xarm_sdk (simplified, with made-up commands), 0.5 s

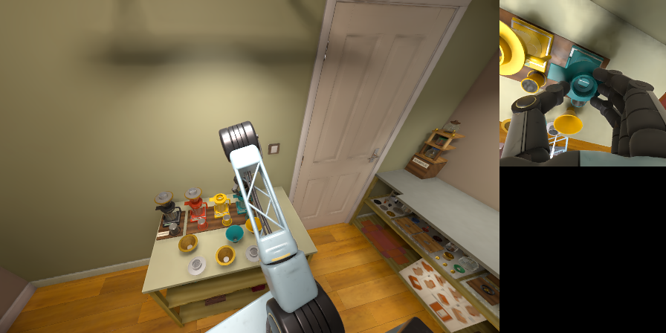R 806 -190 174, 2 -2 -100, 9 -100 2, 50, tips 0 -35 176, 30 26 177, 0 38 178, -30 27 177. Base. Camera 19 163 999, 73 -38 -58, -46 -89 0
arm.set_servo_cartesian([806.3, -190.4, 173.6, 179.0, -1.3, 5.3])
arm.set_gripper_position(280)
arm.move_thumb(0.0, -35.4, 175.6)
arm.move_index(30.3, 25.9, 176.7)
arm.move_middle(0.0, 38.1, 178.5)
arm.move_ring(-30.3, 26.5, 176.7)
base.move(0.0, 0.0, 0.0)

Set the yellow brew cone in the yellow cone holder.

arm.set_servo_cartesian([722.8, -179.8, 192.0, 178.8, -0.8, 17.5])
arm.set_gripper_position(482)
arm.move_thumb(0.0, -55.4, 175.7)
arm.move_index(30.3, 52.6, 177.7)
arm.move_middle(0.0, 56.7, 177.5)
arm.move_ring(-30.3, 52.5, 177.7)
base.move(0.1, 0.0, 0.0)
